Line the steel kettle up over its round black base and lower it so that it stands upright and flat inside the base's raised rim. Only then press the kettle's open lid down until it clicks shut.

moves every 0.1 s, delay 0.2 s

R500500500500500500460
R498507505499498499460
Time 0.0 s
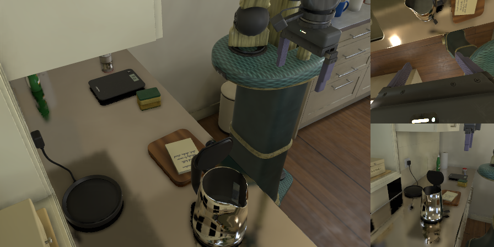C541 R568601410500600501448500586110e561523486

R495518513496496496460
R491530521493494494481
R487540527489491494500
R485546528486490496500
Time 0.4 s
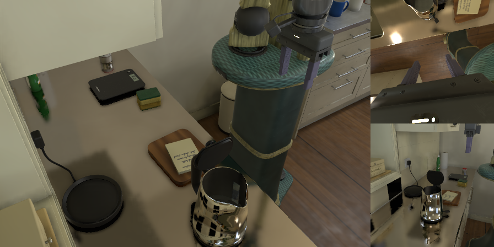C541 R566607414504600497445505583064e560522489

R483549526484491500500
R481550516484491505500
R479551501485491509500
R477552487487490514500
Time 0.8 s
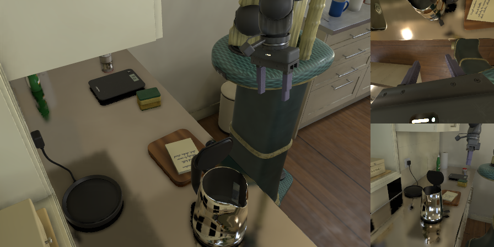C541 R559627425509597476434524571064e557519498

R476550476489490518500
R478547473490489520500e514528437
R478544475492488524500e526534437
R478538481494488526500e537537444
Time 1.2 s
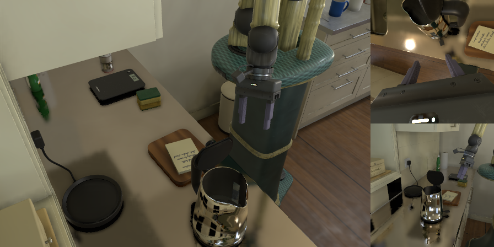C541 R549650419494591459419520556064e555525481

R481531486496488526500e544539452
R485525491498489527500e547540461
R487520495500489527500e550542468
R488515497501489527500e553544476
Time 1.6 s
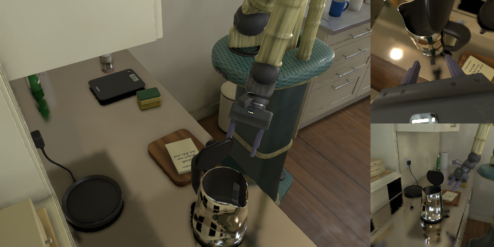C541 R540666412470581449408490539064e569540457

R490511499501489527500
R492507501502490527500
R493504502503491526500
R494501503504491527500
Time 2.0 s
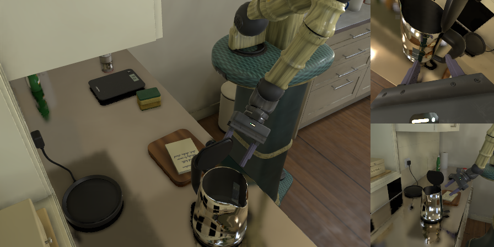C541 R534673412449565444415453523064e590559445

R495498504505491527500
R497495505505492527500e535540506
R497494505504493527500e519532500
R497493504504494527500e510528497
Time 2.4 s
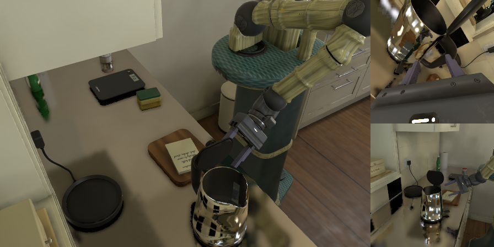C541 R532672413434545439439421508064e612579445

R497492501504496527500e504526495
R498493498503498525500e497524492
R497495496501500522500e492522489
R497497494499501517500e494519491
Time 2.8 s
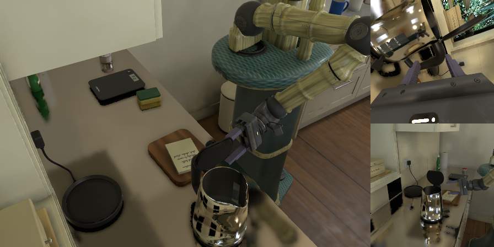C541 R530669414426519435476403499064e618592445

R498498495499501512500e499517496
R499498497499501507500
hold
hold
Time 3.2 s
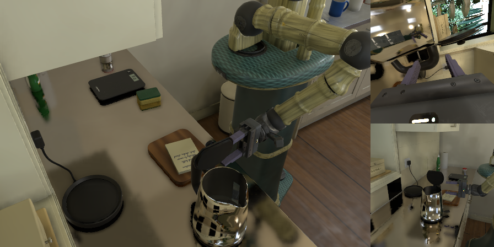C541 R529668412423501436499400499064e616601441

R500500500
hold
R497500497
R490500492
R484500487
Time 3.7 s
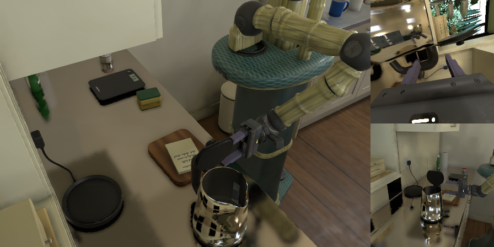C541 R529668412423500436500400500064e616602441

R481500484
R479499483
R478499483
R480500484
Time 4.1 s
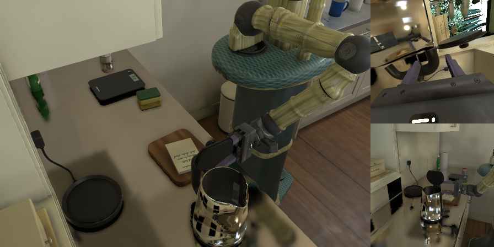C541 R523668407423500437500400500064e611602438

R484500487
R488499491
R493500493500499500500
R495500496
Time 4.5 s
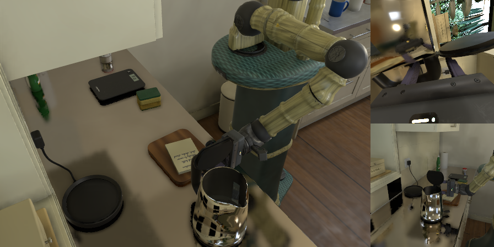C541 R514668400423500437500400500064e604603434

hold
hold
hold
hold
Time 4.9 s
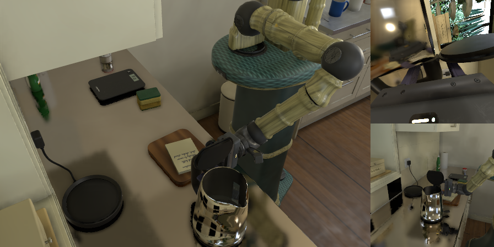C541 R512668398423500436500400500064e601603432

R500499500500500500460
R500499500500500500460
R500500500500500500460
R500499500500500501464
hold
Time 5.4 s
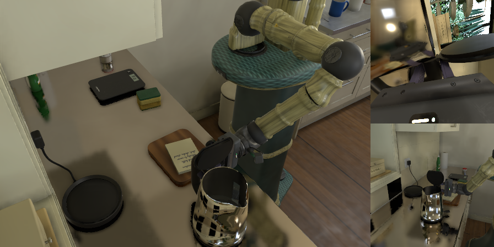C541 R512668398423500436500400500036e602603432

hold
hold
hold
R500498500
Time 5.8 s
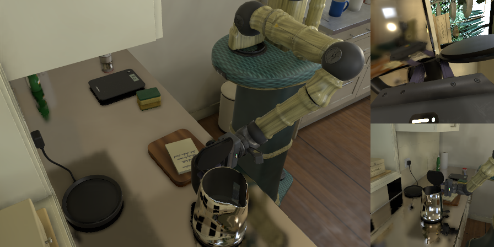C541 R512668398423500436501400499036e602603432

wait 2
R500491500
R500483501
R497472502
R491465504496501499500
R474468507496502499500
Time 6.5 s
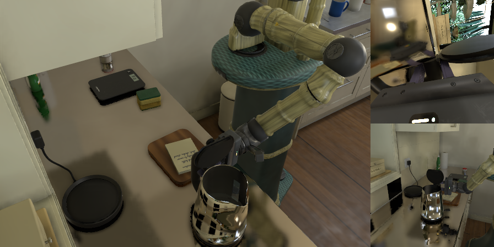C541 R512664398423501436501400496036e602600433

R458479510497503500500
R449488512497504500500
R447494514497504500500
R449497514498503500500
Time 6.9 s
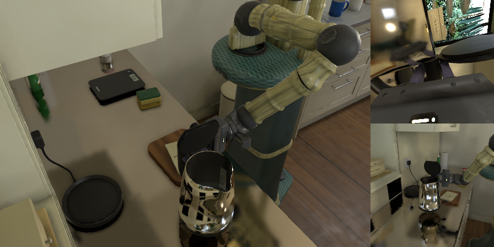C541 R499654400422501438501400497036e595592432

R450497514498503499500
R449496514497503499500
R449497514498503499500
R450496514499503499500
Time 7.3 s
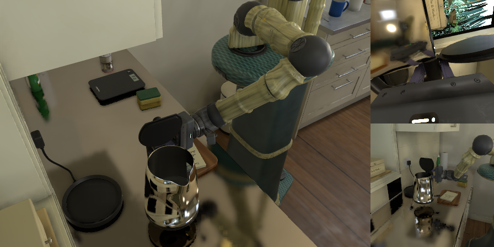C541 R476654406419501441501400498036e577595426

R451496514498503499500
R450496514497503500500
R449497514
R449498514498502499500
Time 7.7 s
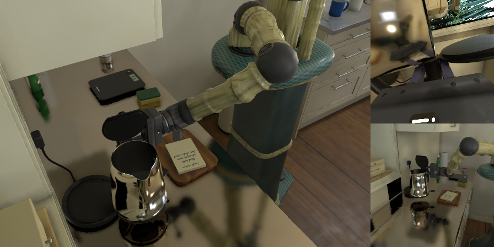C541 R453654411416501445501400497036e557599423

R451499514498503499500
R458500511
R465501509498501498500
R473500507
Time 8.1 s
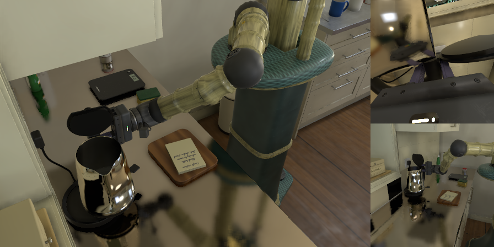C541 R430655417414500448502400497036e538604425

R480499506
R488499504
R493499502497500499500
R497497501
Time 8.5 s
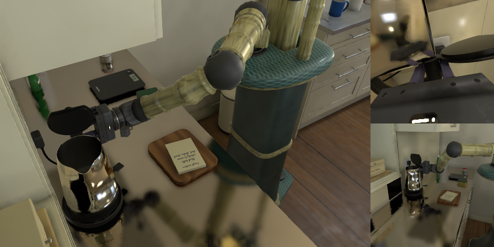C541 R418657420414501449501400496036e527607428

hold
R502495501497500499500
R502495500496500499500
R501496500
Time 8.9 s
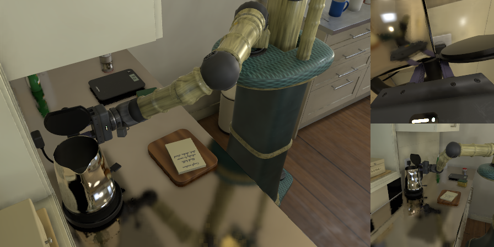C541 R417658420414501449501400496036e524608429

R501497501496500499500
R502500502
R503503502496500499500
R502505502
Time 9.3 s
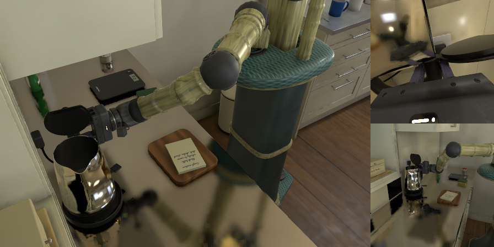C541 R417658420414501449500400498036e524608429

R502507501
R501507501497500499500
R501505501
R501503501
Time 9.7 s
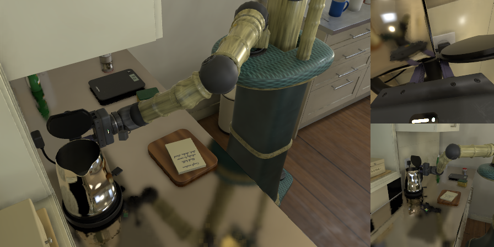C541 R417662420414500449500400499036e524611429

R502502501
R501501500
R501500500
hold
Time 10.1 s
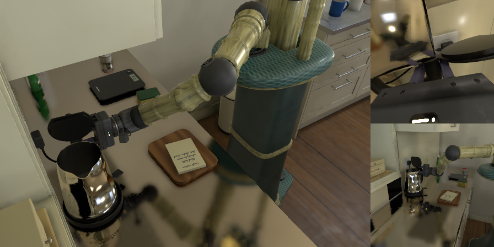C541 R417664420414500449500400500036e523613429

hold
R500497500
hold
hold
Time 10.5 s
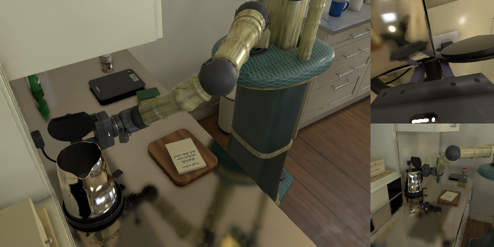C541 R417664420414500449500400500036e523613429

hold
hold
hold
R501497501
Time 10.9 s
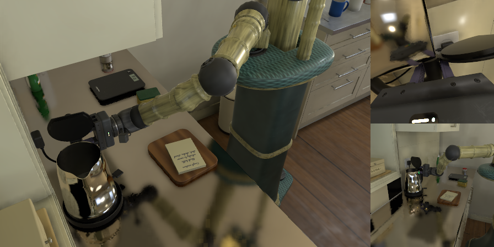C541 R417664420414500449500400500036e523613429

hold
hold
R501499501500500500528
hold
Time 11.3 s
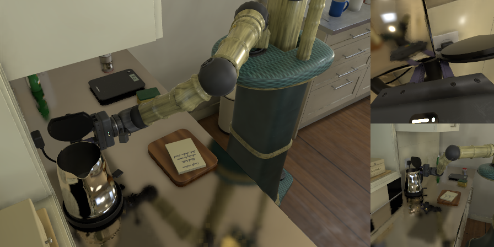C541 R417664420414500449500400500036e523613429

R500500501
hold
hold
hold
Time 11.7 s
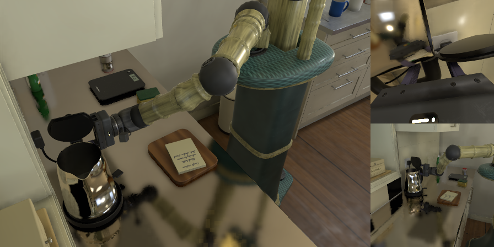C541 R417663420414500449501400500064e523613429

hold
hold
R512502507
R523501513
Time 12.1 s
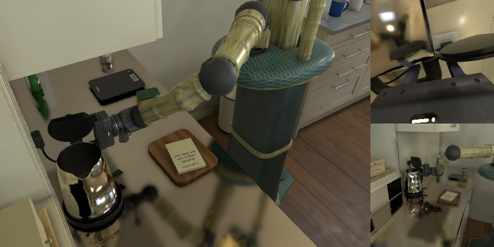C541 R417664420414500449500400500064e523613429

R527491518
R525478519
R512466516
R498457510
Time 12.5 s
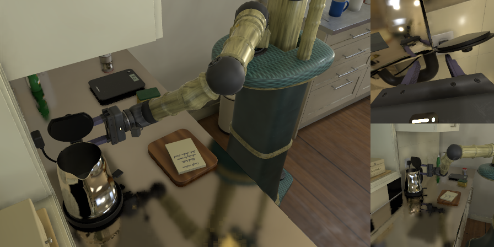C541 R427662426414500449500400500064e528611427

R489454506
R484454502
R479458496
R478463488
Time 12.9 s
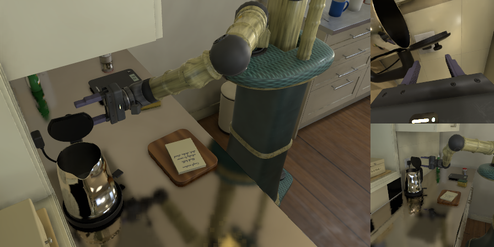C541 R426643430414500449500400500064e529597428

R491474475
R507486463
R516498456
R517508457
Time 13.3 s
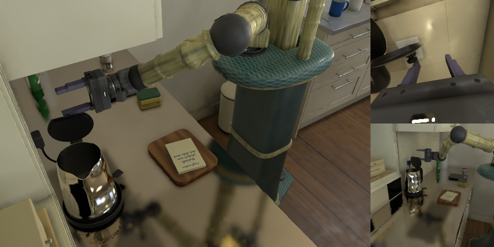C541 R419630422414500449500400500064e529585432

R514515466
R513517476
R509518482
R505517485
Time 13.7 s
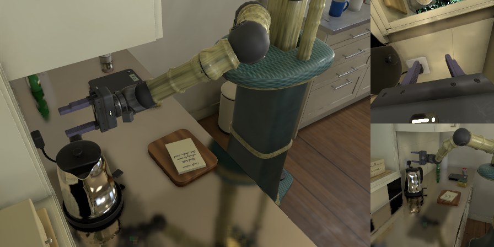C541 R426634406414500449500400500064e539588428

R502514491
R502510497
R501509499
R500508499
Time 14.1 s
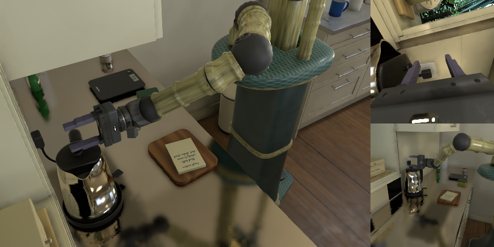C541 R428641400414500449500400500064e542594426

R500508499
R500510499
R499509500
hold
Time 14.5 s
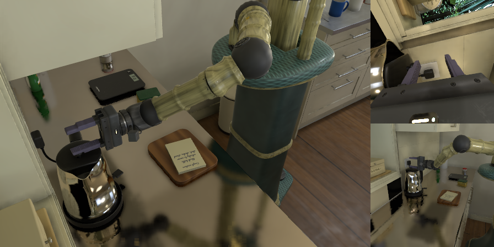C541 R429643400414499449501400501062e542597425

hold
R499495501
R504484502
R518475510e519476502
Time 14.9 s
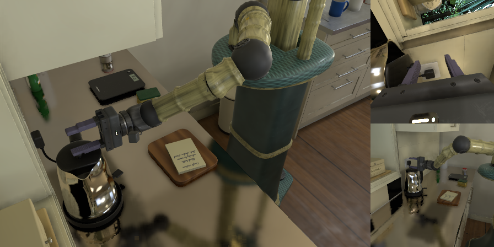C541 R429643400414499449501400501062e542598425

R531473520
R540479525
R541486525
R535491521
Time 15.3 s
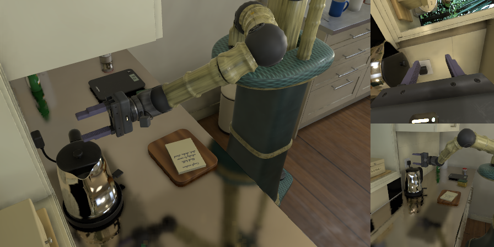C541 R438633406414500449500400500064e549589426

R526494515
R513497508
hold
R500500499
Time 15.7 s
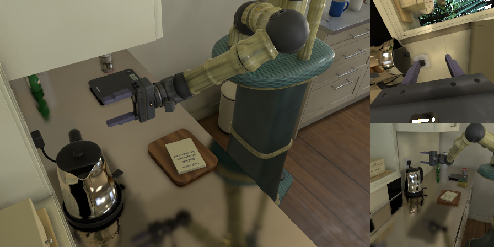C541 R452630414414500449500400500064e561581428

hold
R501499501
hold
hold
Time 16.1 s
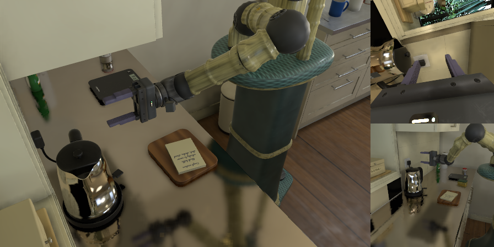C541 R452630414414500449500400500064e561581428

R499501498
R500500498
hold
hold
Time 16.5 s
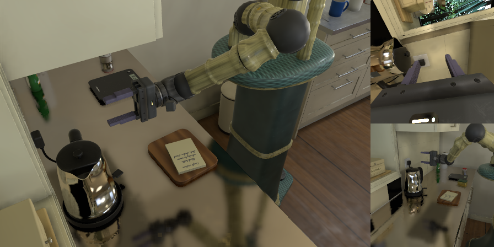C541 R452630414414500449500400500064e561581428

hold
hold
hold
hold
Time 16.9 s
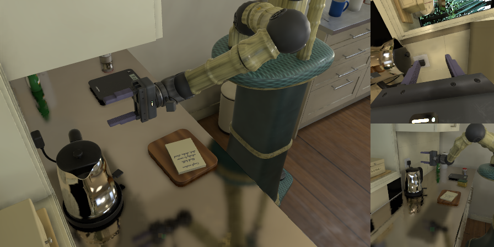C541 R452630414414500449500400500064e561581428

R501499502
hold
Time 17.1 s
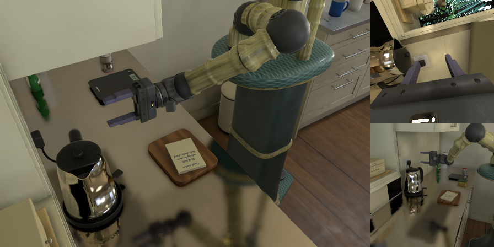C541 R452630413414500448500400500064e561581428

hold
hold
hold
hold
R499500501
done
